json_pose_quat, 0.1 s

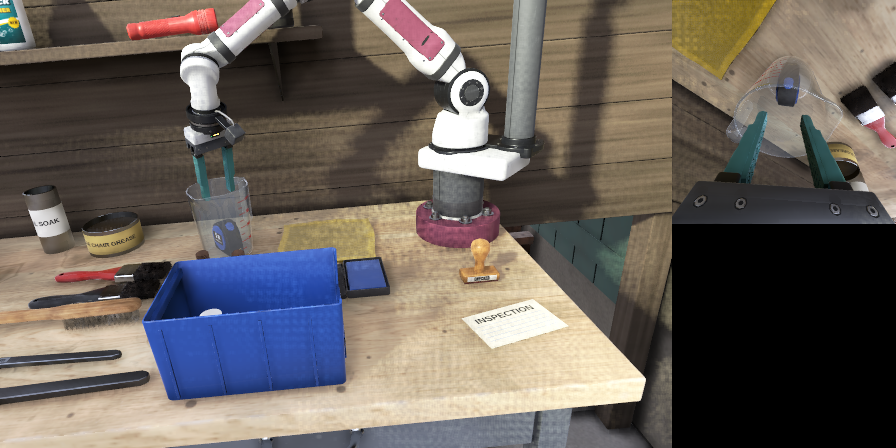R 346 -333 142, -11 -25 -96, 99 -14 -8, 43. Camera 811 430 426, -66 -64 -40, -67 74 -8
{"arm": {"position": [0.346, -0.333, 0.142], "rotation": [0.059, 0.745, 0.652, -0.128], "gripper": 0.043}}

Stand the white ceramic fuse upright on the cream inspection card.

{"arm": {"position": [0.350, -0.330, 0.188], "rotation": [0.046, 0.740, 0.656, -0.138]}}
